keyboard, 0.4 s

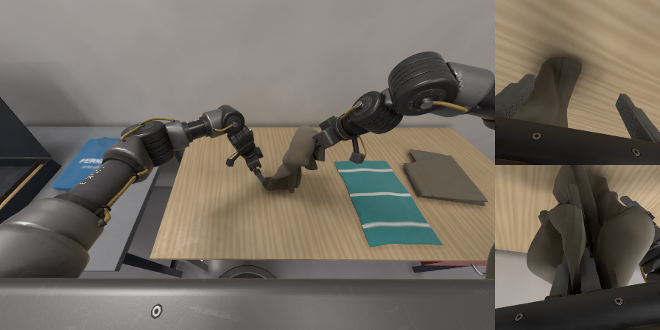R 218 395 396, -29 87 41, -82 0 -58, 9. L 47 588 440, 35 94 5, -24 3 97, 110. Base. Head 0 52. Camera 1498, 0 79 62, 100 0 0

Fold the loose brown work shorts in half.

R> x4 L> d5 r2 w2 i1 e1 j1
